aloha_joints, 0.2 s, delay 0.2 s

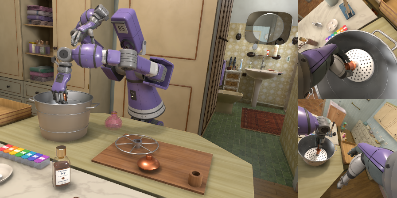R joints 158 42 -75 113 -76 115 -95, 345 -136 444, 0 0 -100, 97 -25 0, 96, tips 15 -12 123, 21 106 124, 4 106 125, -13 107 122. L joints 128 11 -104 62 101 -86 74, 568 9 182, -42 -18 -89, -82 -36 45, 27, tips 15 -26 124, 21 -68 125, 4 -69 125, -12 -64 122. Torso joints 475. Base. Camera 1160 1014 505, -76 -60 -25, -63 77 9
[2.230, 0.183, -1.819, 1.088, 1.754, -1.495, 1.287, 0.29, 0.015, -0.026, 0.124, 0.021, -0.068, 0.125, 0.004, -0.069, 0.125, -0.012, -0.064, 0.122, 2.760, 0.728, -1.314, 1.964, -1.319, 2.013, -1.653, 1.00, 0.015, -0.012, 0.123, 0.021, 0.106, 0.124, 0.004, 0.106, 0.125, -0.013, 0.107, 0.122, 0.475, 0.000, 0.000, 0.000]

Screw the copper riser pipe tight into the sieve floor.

[2.173, 0.177, -1.753, 1.046, 1.743, -1.447, 0.685, 0.13, 0.016, -0.044, 0.119, 0.020, -0.054, 0.122, 0.004, -0.061, 0.122, -0.012, -0.062, 0.122, 2.754, 0.730, -1.317, 1.967, -1.321, 2.010, -1.652, 1.00, 0.015, -0.012, 0.123, 0.021, 0.106, 0.124, 0.004, 0.106, 0.125, -0.013, 0.107, 0.122, 0.476, 0.000, 0.000, 0.000]
